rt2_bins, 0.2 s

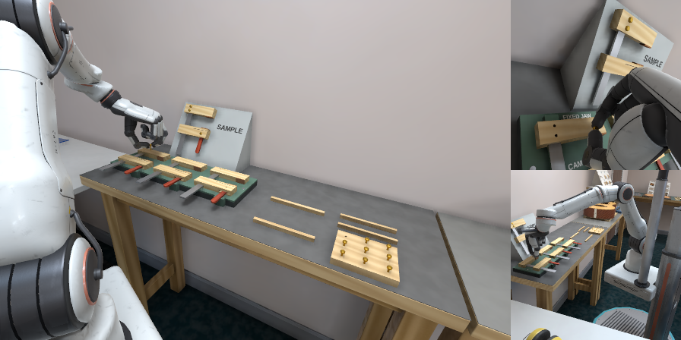R 424 525 64, 9 -4 -100, 94 -31 10, 0, tips 25 54 154, 27 79 157, 9 64 89, -15 61 79, -31 59 72. Base. Camera 95 -330 392, 65 63 -42, 72 -69 6

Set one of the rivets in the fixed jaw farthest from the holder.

0 131 154 123 128 128 128 255 128 128 128 128 128 128 128 128 128 128 128 128 128 128 128 128 128 128
